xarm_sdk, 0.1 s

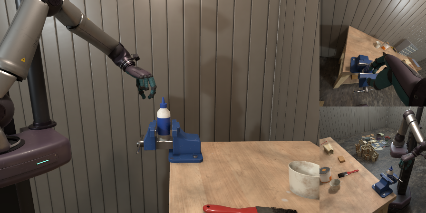R 52 542 229, 12 7 -99, 95 28 14, 20, tips 15 28 124, 24 64 125, 6 62 125, -10 40 66, -21 39 59. Camera 798 -53 393, -73 65 -22, 67 74 -3
arm.set_servo_cartesian([52.0, 542.2, 229.4, 172.1, -1.8, 106.4])
arm.set_gripper_position(180)
arm.move_thumb(15.1, 27.7, 124.2)
arm.move_index(23.9, 64.4, 125.2)
arm.move_middle(6.1, 61.7, 125.4)
arm.move_ring(-9.7, 40.2, 65.9)
arm.move_little(-21.0, 38.8, 59.3)

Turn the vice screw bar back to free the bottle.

arm.set_servo_cartesian([10.6, 548.8, 170.0, 167.7, -0.9, 126.0])
arm.set_gripper_position(116)
arm.move_thumb(15.1, 31.7, 124.2)
arm.move_index(23.9, 60.4, 125.2)
arm.move_middle(6.1, 56.7, 125.4)
arm.move_ring(-9.8, 40.0, 66.0)
arm.move_little(-21.6, 38.8, 59.4)
